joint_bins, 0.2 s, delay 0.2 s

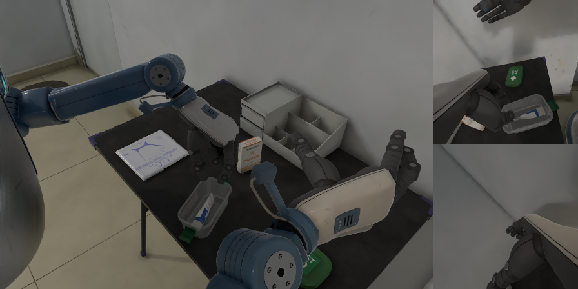R joints -22 20 -4 138 -23 -27 119, 603 -230 1083, 78 62 -9, 62 -77 12, 136, tips 21 -15 175, 30 148 177, 6 149 178, -18 150 173, -40 147 146. L joints 13 28 -33 117 51 -73 -12, 528 36 840, -13 -14 -98, -53 85 -5, 10, tips 21 -44 176, 22 -88 178, 9 -62 106, -14 -57 93, -30 -56 84. Torso joints 464. Camera 153 -425 1454, 49 58 -65, 76 -64 0

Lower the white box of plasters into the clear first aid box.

128 128 128 128 128 128 128 255 128 128 128 128 128 128 128 128 128 128 128 128 128 128 128 130 122 123 135 92 120 147 65 128 134 128 128 122 128 128 128 128 128 128 128 128 128 128 128
